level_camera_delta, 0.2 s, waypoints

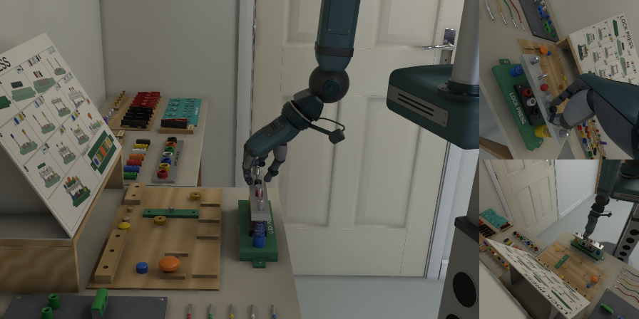R 52 448 1024, -11 95 29, -94 0 -35, 11, tips 15 28 124, 15 66 126, 7 43 68. Base. Camera 558, 1 37 93, 100 -3 0

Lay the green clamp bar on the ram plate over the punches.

R500500500500500500499t500499500i500499500m499500503 B500500500
